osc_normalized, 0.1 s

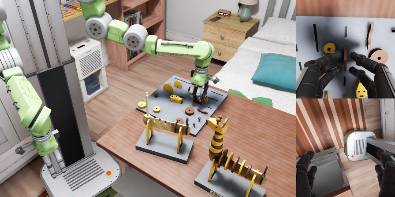R 392 -193 91, -23 0 -97, -97 1 23, 126, tips 18 -74 147, 18 74 147, -18 74 147, -18 -74 147. L 476 533 58, 0 -1 -100, 25 -97 1, 16, tips 18 16 146, 18 -16 147, -18 -16 147, -18 15 147. Base. Camera 1124 -289 855, -62 48 -62, 63 77 -3

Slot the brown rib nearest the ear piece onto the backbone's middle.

[0.000, 0.000, 0.000, 0.000, 0.000, 0.000, -1.00, 0.000, 0.000, 0.000, 0.000, 0.000, 0.000, 0.000, 0.000, 0.000, 0.000, 0.000, 0.000, 0.000, 0.002, -0.009, 0.000, 0.000, 0.000, 0.90, 0.000, 0.000, 0.000, 0.000, 0.000, 0.000, 0.000, 0.000, 0.000, 0.000, 0.000, 0.000, 0.000, 0.000, 0.000]
